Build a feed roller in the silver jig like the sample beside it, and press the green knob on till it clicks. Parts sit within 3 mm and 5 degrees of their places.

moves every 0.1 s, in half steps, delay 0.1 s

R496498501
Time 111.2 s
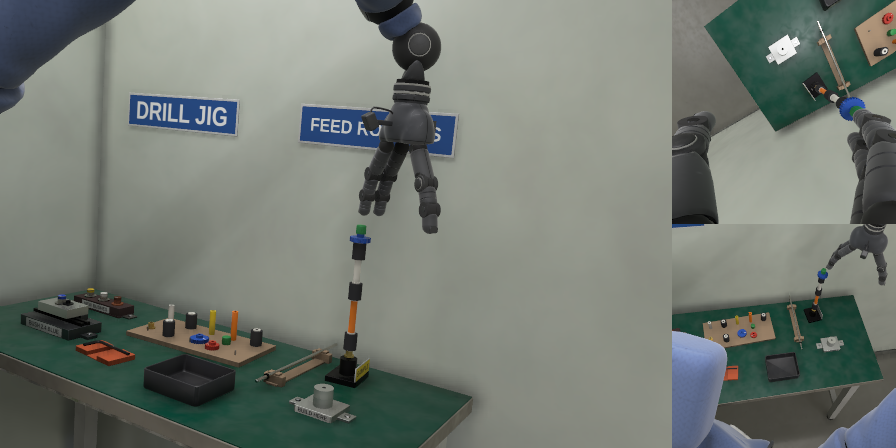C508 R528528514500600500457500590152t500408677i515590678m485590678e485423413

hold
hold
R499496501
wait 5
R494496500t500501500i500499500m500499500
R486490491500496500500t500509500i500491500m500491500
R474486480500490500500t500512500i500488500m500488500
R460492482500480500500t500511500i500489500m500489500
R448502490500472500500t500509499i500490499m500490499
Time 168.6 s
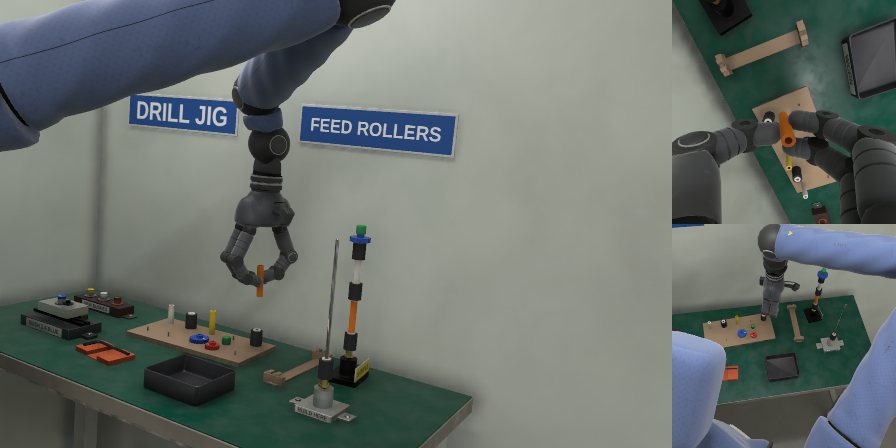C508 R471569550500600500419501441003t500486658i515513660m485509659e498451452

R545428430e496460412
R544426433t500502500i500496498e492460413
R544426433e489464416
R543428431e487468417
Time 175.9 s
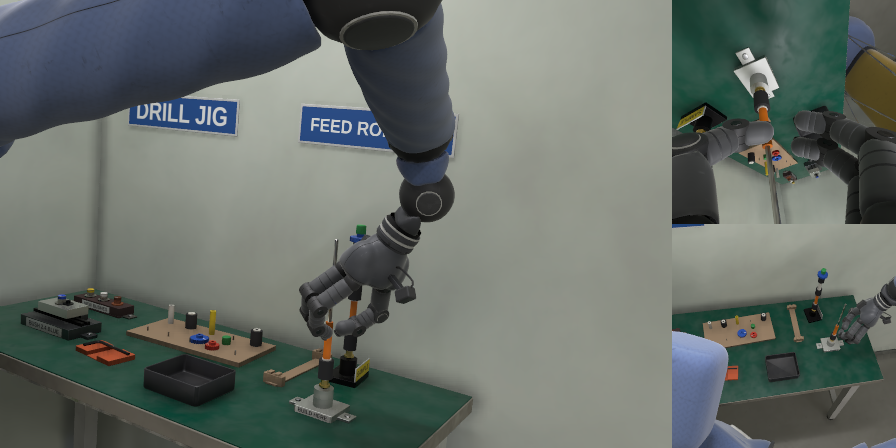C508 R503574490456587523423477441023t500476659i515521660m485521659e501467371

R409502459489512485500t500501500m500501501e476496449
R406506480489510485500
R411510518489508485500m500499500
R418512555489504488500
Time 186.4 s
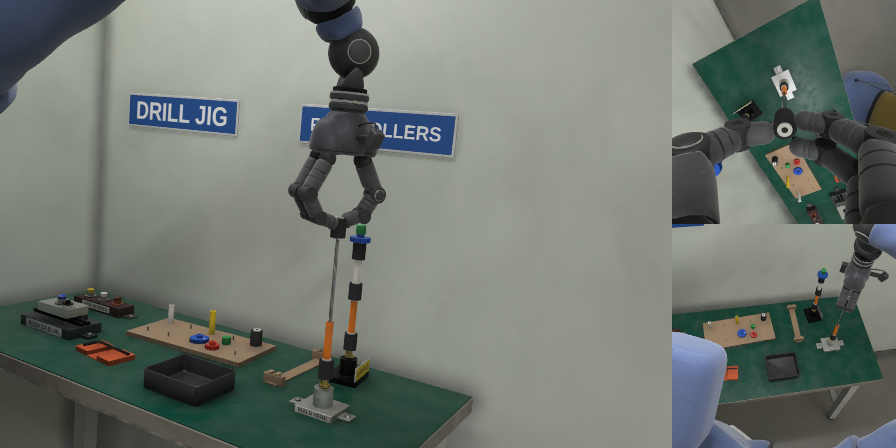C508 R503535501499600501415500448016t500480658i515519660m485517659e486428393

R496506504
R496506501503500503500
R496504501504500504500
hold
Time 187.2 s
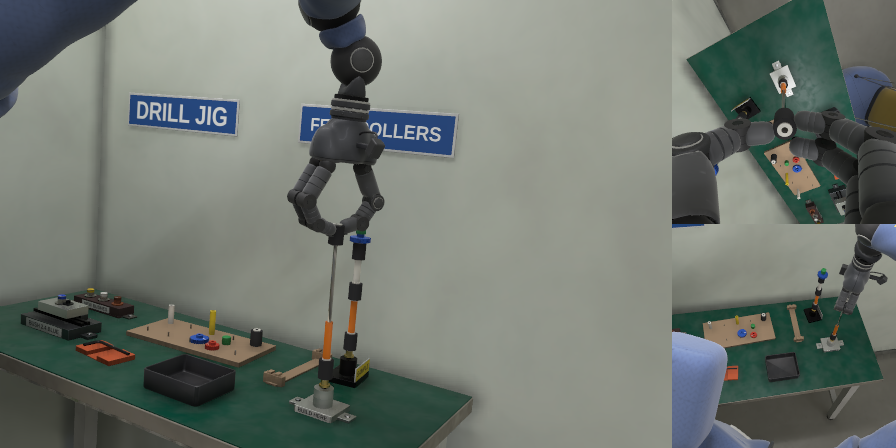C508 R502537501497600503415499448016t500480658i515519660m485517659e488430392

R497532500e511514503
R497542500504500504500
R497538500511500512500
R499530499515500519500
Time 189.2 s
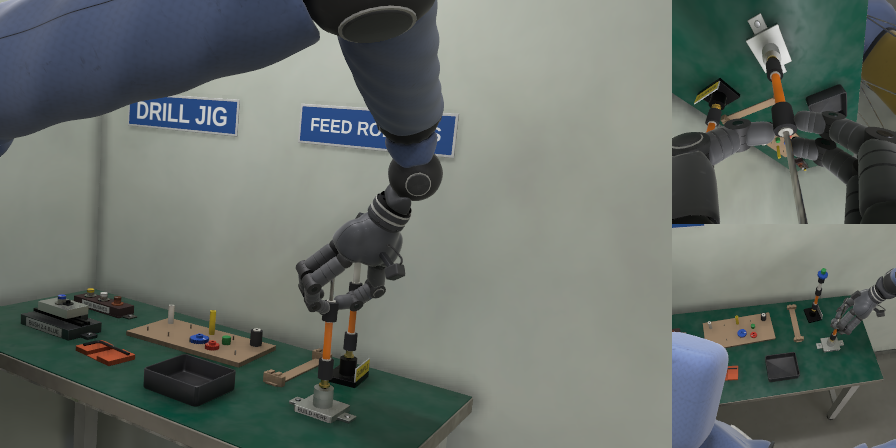C508 R502566501460586532419482445016t500480658i515519660m485517659e500466370

R499494501t500501500i500499500
R499490501t500498500i500501500m500502500
R499486499t500497499i500503499m500503500
R507478481t500496499i500504499m500505500
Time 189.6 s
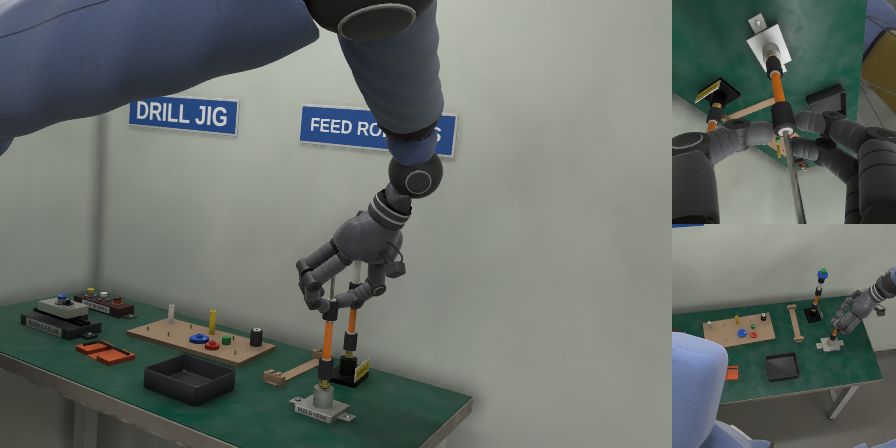C508 R502565501460586532419482445019t500478658i515521660m485518659e500466370

R515472463t500495500i500505500m500506501
R505474455500502500500t500497500i500503500
R485478457499504499500
R451486455497506497500m500502500e472502439
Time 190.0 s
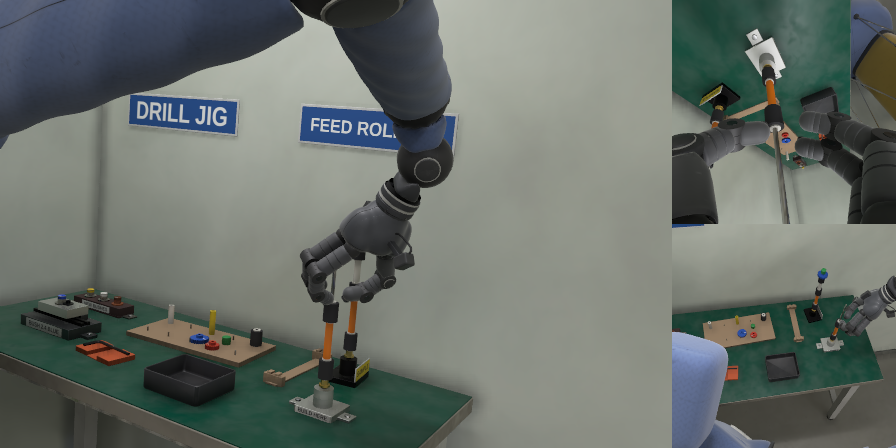C508 R504561493460586532418482446028t500474658i515524660m485523660e497465364

R422492455497508497500t500506500i500496500m500496500e467506430
R404498465496510496500
R403504485495510494500i500496500
R408514521492508494500t500498500i500500501m500501500
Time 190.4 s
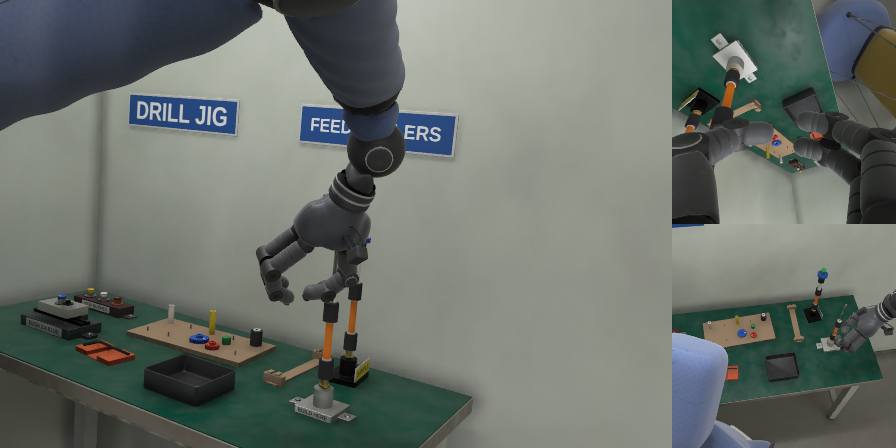C508 R487560485466588533414485452020t500479658i515522660m485521660e490466351

R415520555490506492500t500499500i500499500m500499500e527482557
R427526577490504492500t500501500i500497500m500498500e536468594
R436526585490502492500t500501500i500499500m500499500e539468615
R443526589490502492500t500502499i500497499m500497499e540474628
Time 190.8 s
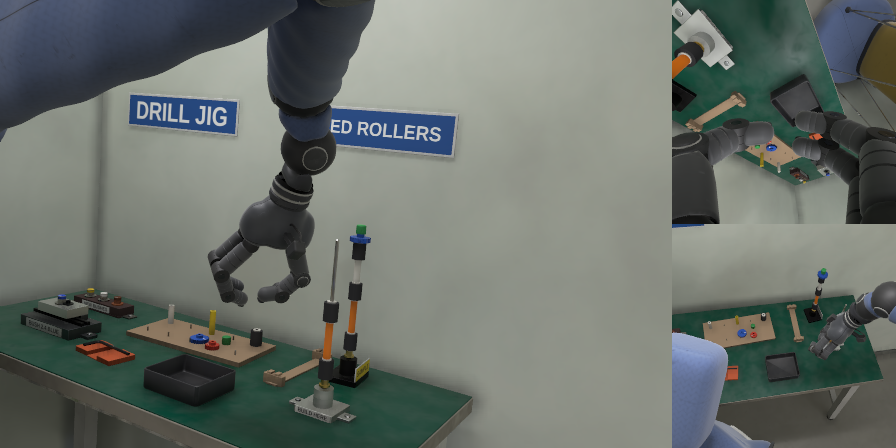C508 R469566499474593527411487457018t500479658i515519660m485519660e497460369

R450526591490502492500t500501500i500499500m500499500e535478638
R454524593492502491500t500502499i500498499m500498499e527480643
R454526595492502491500t500501501i500500501m500500501e519482647
R454524595492502491500t500501500i500499500m500499500e511486649
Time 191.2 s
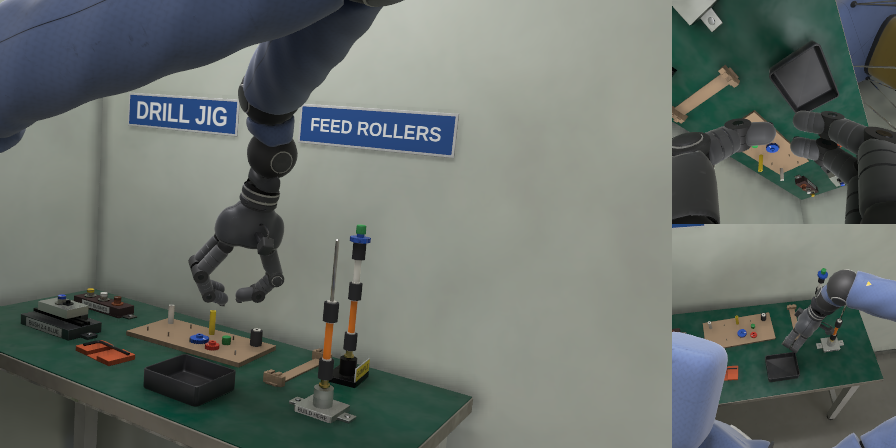C508 R459573519480596520409490459015t500480658i515518659m485518659e503454402

R454524595490504492500t500499501i500501501m500501501e505494649
R454522595490504492500t500500501i500499500m500500501e495494647
R453522594492504491500i500500501e487494644
R450520594493506493500i500499500e479498641
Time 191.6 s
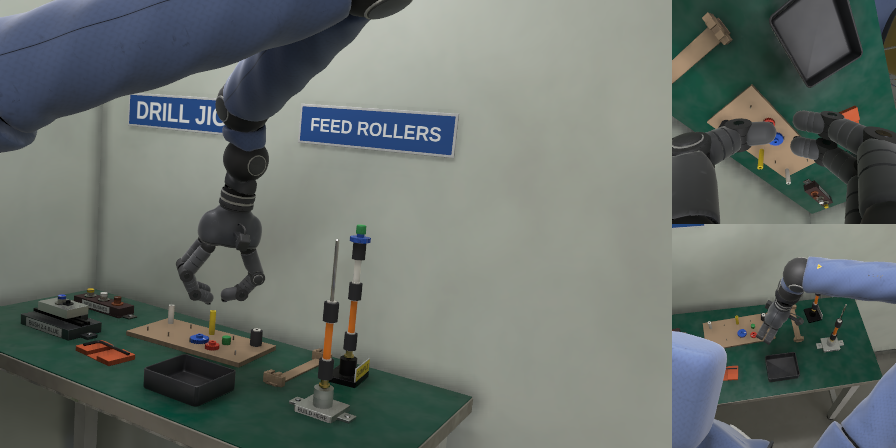C508 R450578540486598513408492463016t500480659i515518660m485518661e502451437

R449520592493506493500i500501500e472502636
R449520592493508493500i500500499e463508635
R447516594493508493500e458508630
R446514592493508493500e453508624
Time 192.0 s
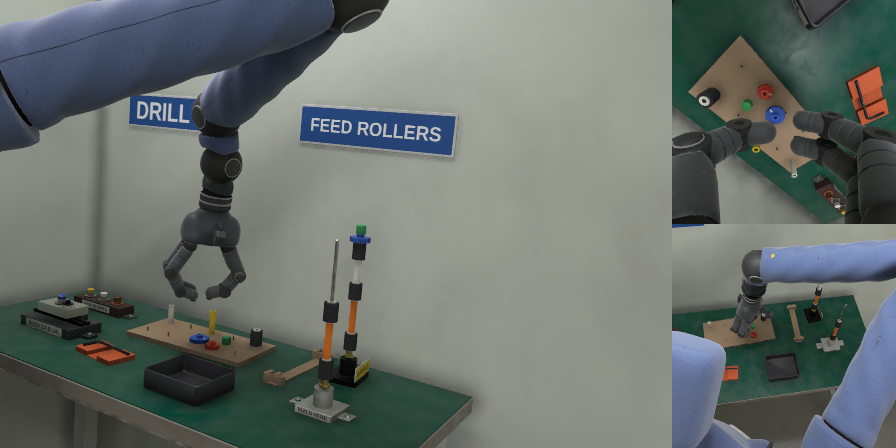C508 R439583561492599507405495468015t500480659i515518660m485518661e494452467

R443514589493510493500m500500499e449512619
R442516590495512494500e442514615
R443518589495512494500
R448522585496510493500
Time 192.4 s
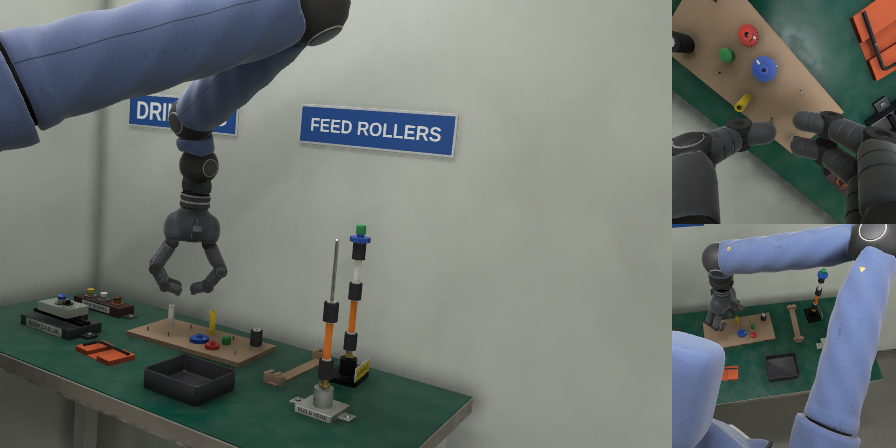C508 R429586578496600503403497475015t500480659i515518660m485518660e484453487

R452526575496508493500
R466530549497506494500
R482530525
R494518508
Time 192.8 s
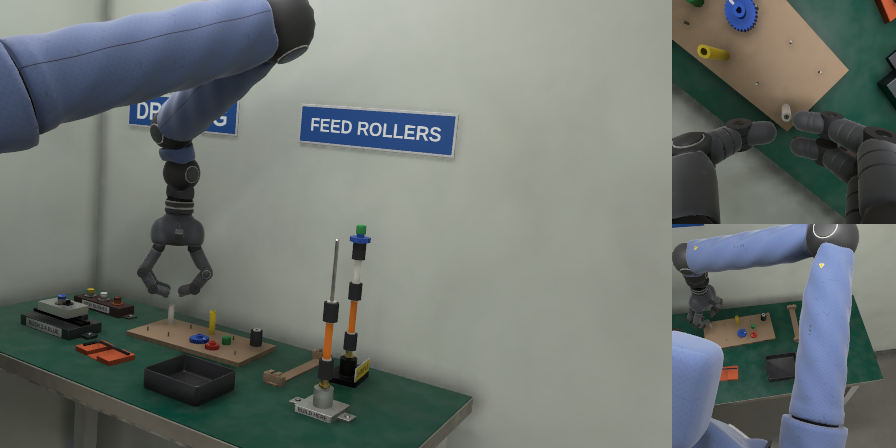C508 R420592592500600499402500481015t500480659i515518660m485518660e472458507

hold
hold
hold
hold
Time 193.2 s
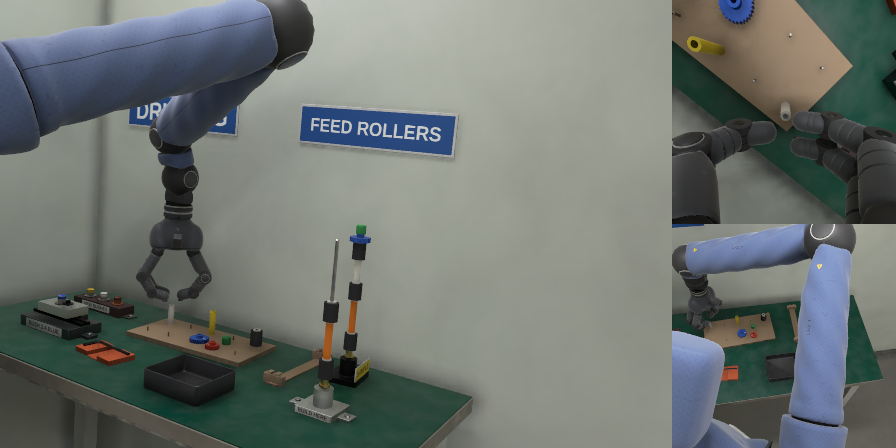C508 R420594592500600500402500481015t500480659i515518660m485518660e471460509

hold
R500498497
hold
hold
R500498500
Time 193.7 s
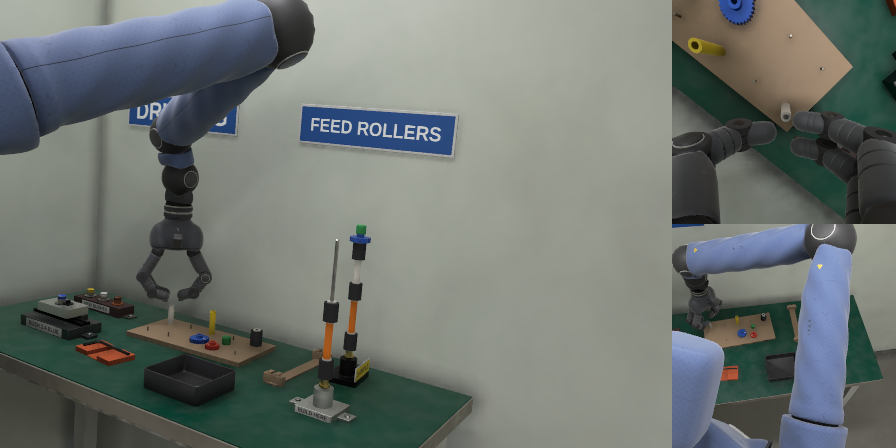C508 R420594592500600500402500481015t500480659i515518660m485518660e471460508

hold
hold
R496516498e500510506
R494532497499502501500e501520510
R496534496t500502499i500499500m500499500
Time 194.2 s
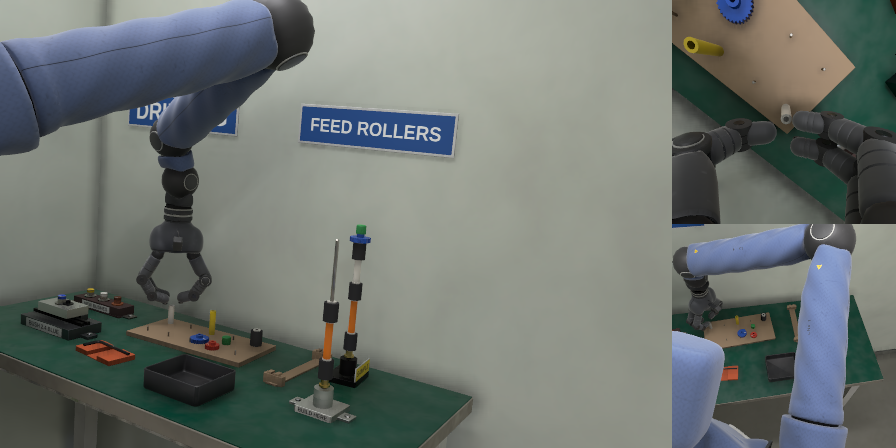C508 R420598592500600500402500481015t500480659i515518660m485518660e471462509

R499528499i500498500m500498500
R499516499i500499500m500499500
Rt500503498i500498499m500498499
R499498499t500501500i500500501m500499500
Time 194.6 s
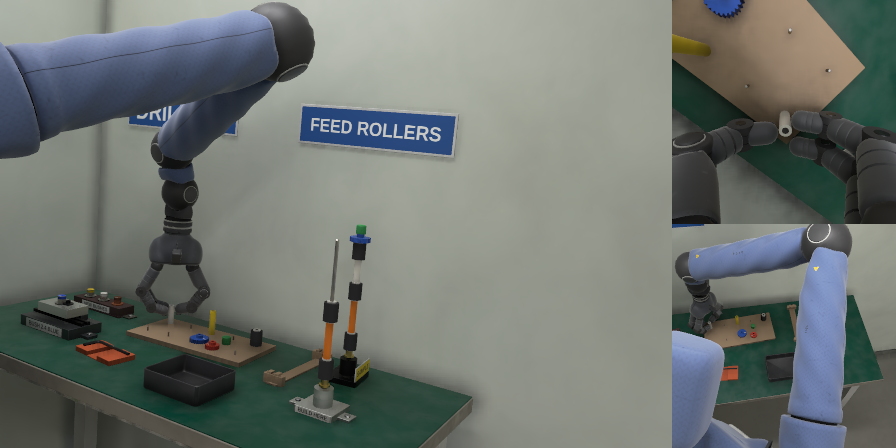C508 R420602592500600500402500482011t500483657i515516659m485516659e472465510

Rt500501500i500499500
Rt500503501i500496501m500496501
Rt500504501i500495500
Ri500495500m500495500
Rt500498500i500501500m500495500
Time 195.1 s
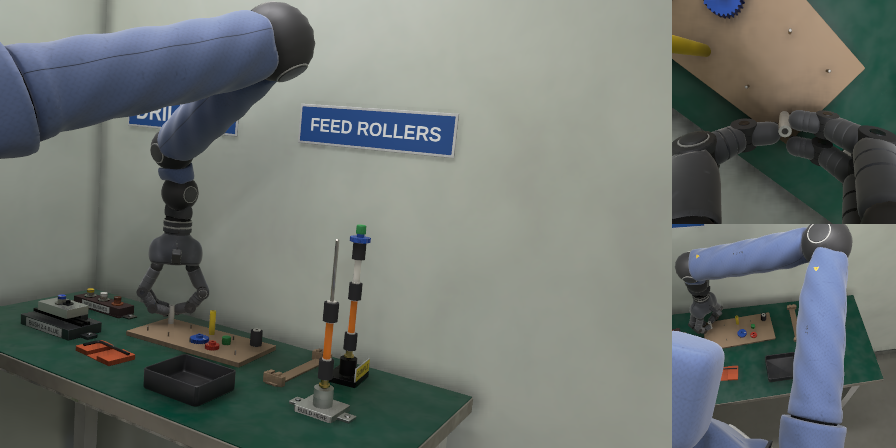C508 R420602592500600500402500482005t500486659i515514661m485513660e472465510

Ri500501500m500495500
Rt500500499i500499499m500500499
Rt500503499i500496499m500500499
Rt500504499m500500499
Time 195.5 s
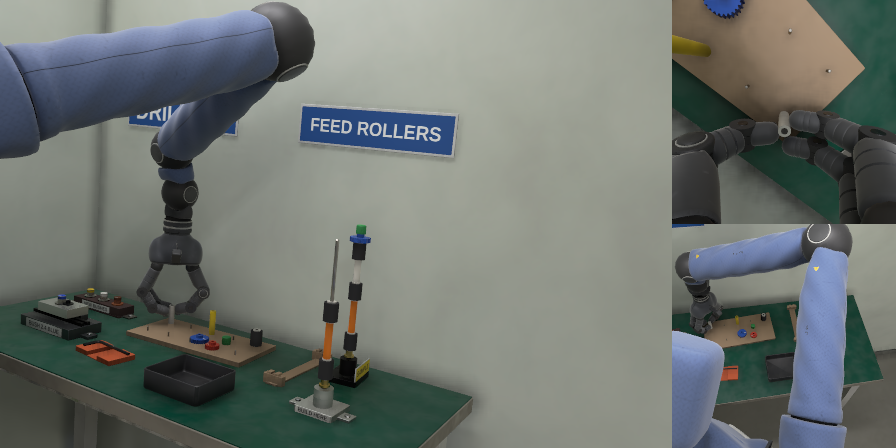C508 R420602592500600500402500482005t500484658i515514660m485509660e472465510

Ri500497499
Rt500503499
Ri500496498
hold
R499494499
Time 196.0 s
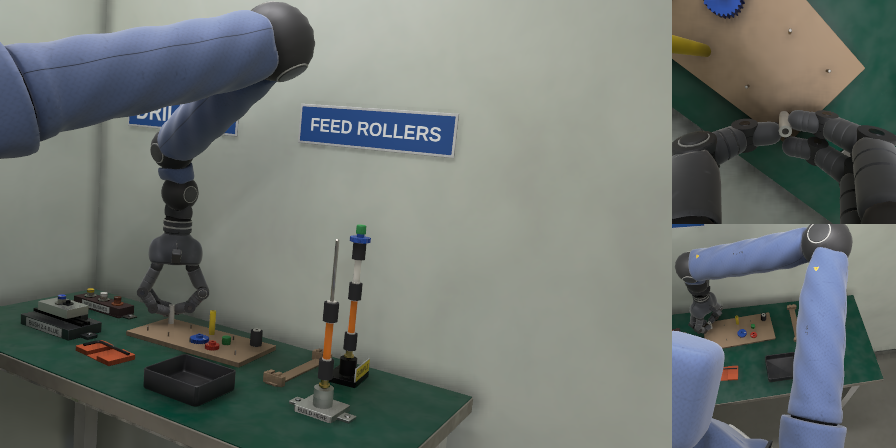C508 R420602592500600500402500482003t500486658i515513661m485509659e472465510

R500476497
R505456493
R521444476
R539438457
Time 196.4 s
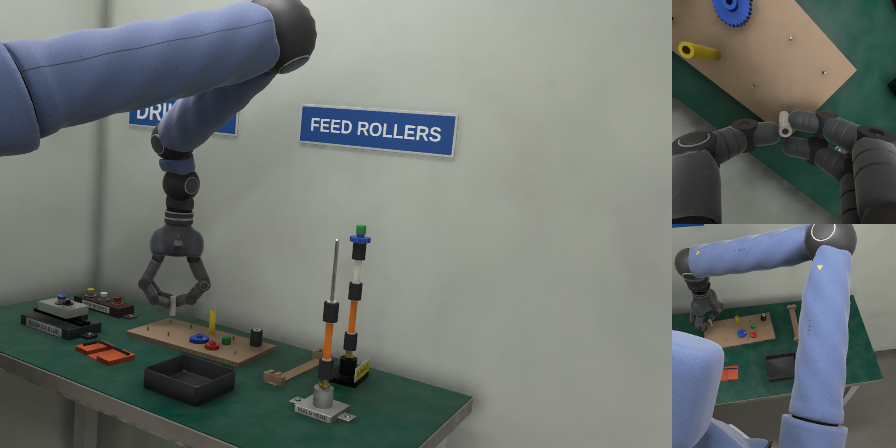C508 R422594589500600500402500482003t500486658i515513661m485509659e473460506

R553438442e536452427
R557442435e538456420
R561444434e538460414
R561446434e534462413
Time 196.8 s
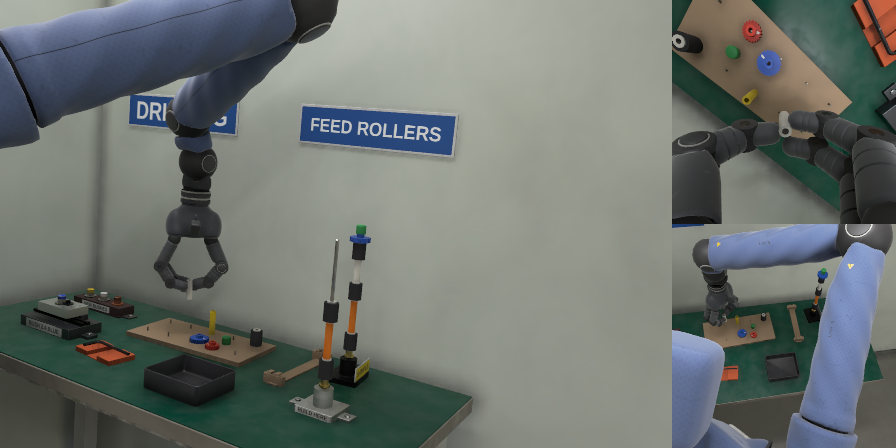C508 R435582576500600500402500481003t500486658i515513661m485509659e482450488

R561444434e530462411
R560446432e527464411
R561446434e523466412
R561446434e519468410
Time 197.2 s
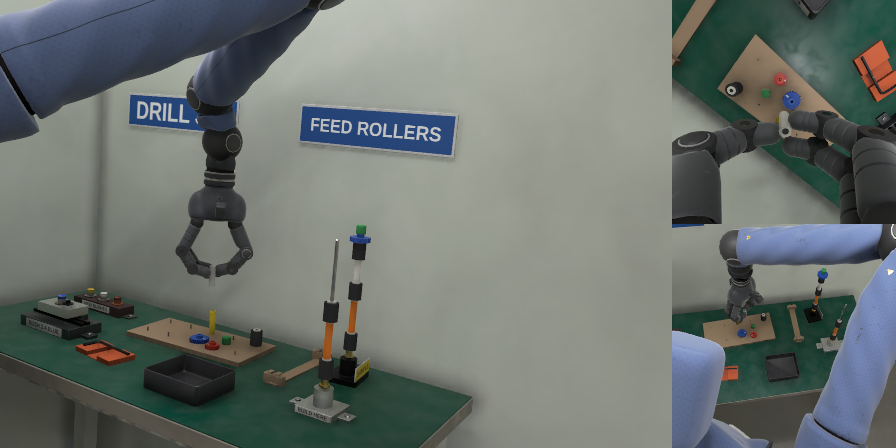C508 R447571563500600500402500481003t500486658i515513661m485509659e486443472

R560446435e515470409
R561446437e512472411
R560446435e509472411
R561446434e503474411
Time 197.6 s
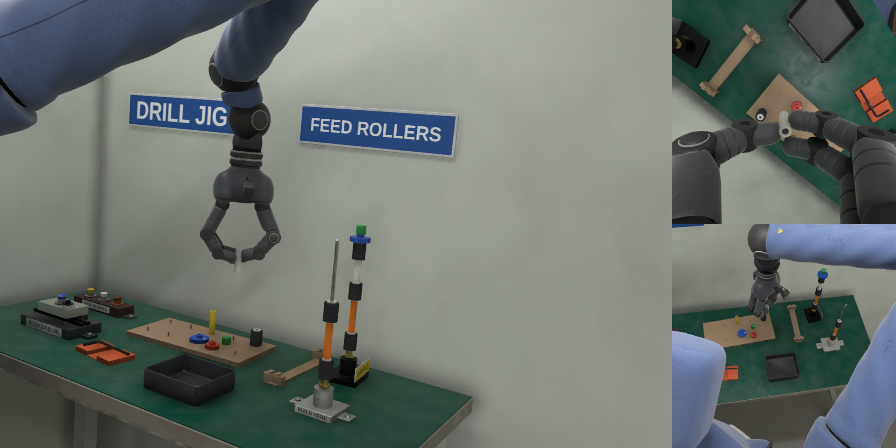C508 R461560548499600501402499482003t500486658i515513661m485509659e490436452

R561446434e500476411
R560444435e497478413
R560444435499498499500e494478416
R561446434e491480419
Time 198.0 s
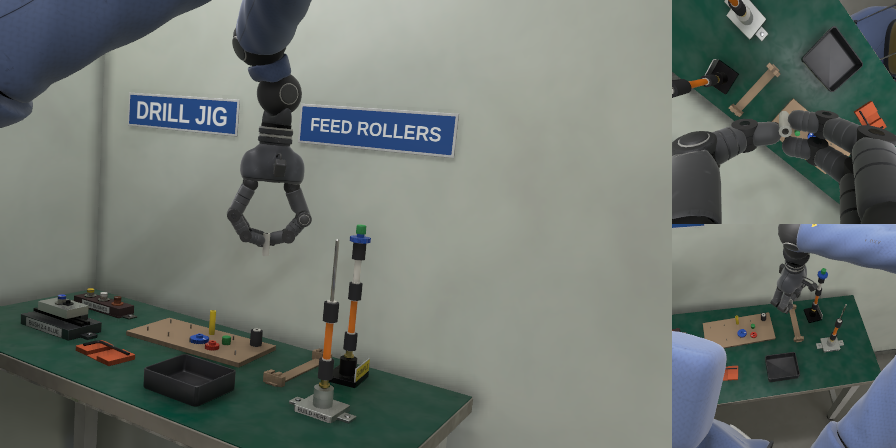C508 R476546531499600500402499481003t500486658i515513661m485509659e490429426

R563446435e490482423
R561446437e487484426
R560446435e485486430
R560448435e484488434
